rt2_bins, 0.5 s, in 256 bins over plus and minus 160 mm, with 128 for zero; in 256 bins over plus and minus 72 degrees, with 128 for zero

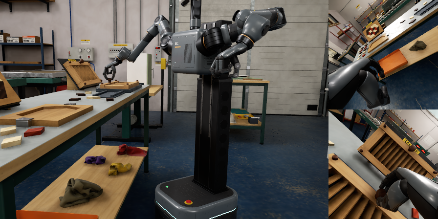R 322 -677 935, 2 -3 -100, 85 -52 3, 21, tips 17 28 123, 25 66 124, 6 65 124, -13 40 64. L 321 548 995, 1 0 -100, -91 42 -1, 12, tips 18 -27 107, 26 -66 109, 6 -44 75, -13 -40 67. Base. Camera 1056 1316 1051, -51 -84 -17, -85 52 2

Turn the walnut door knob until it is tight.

0 128 127 128 128 128 100 239 130 137 121 127 122 126 128 122 125 128 128 125 128 128 128 128 128 128 224 128 128 128 128 128 128 128 128 128 128 128 128 128 128 128
